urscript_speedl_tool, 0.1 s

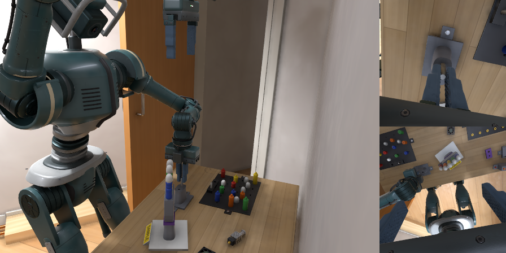R -19 62 763, 0 100 0, -38 0 -92, 110. L -14 509 931, 1 100 0, 93 -1 -38, 8. Base. Camera 596, 1 32 95, 100 -3 0

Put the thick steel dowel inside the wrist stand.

speedl(in_tool([0.000, 0.000, 0.000, 0.00, 0.00, 0.00]), a=5) # right
rq_move(0) # right
speedl(in_tool([0.001, -0.007, 0.046, 0.03, 0.04, 0.00]), a=5) # left
rq_move(255) # left
set_base([0.000, 0.000, 0.00])
